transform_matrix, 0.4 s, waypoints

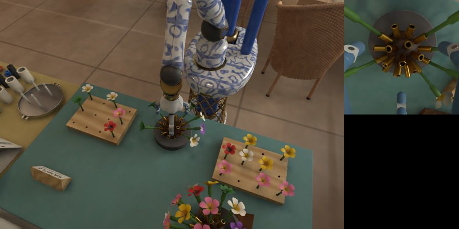R 414 -58 124, 0 0 -100, 18 98 0, 124, tips 0 -70 146, 61 34 146, -60 34 146. Base. Camera 899 139 867, -55 -22 -81, -36 93 -1
matrix: -0.984 0.179 0.004 0.414 0.179 0.984 -0.004 -0.058 -0.004 -0.003 -1.000 0.124; gripper: 0.124; thumb: 0.000 -0.070 0.146; index: 0.061 0.034 0.146; middle: -0.060 0.034 0.146
base: 0.000 0.000 0.000

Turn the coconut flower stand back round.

matrix: -0.982 0.188 0.004 0.415 0.188 0.982 -0.004 -0.058 -0.005 -0.003 -1.000 0.084; gripper: 0.118; thumb: 0.000 -0.065 0.147; index: 0.056 0.032 0.147; middle: -0.055 0.032 0.147
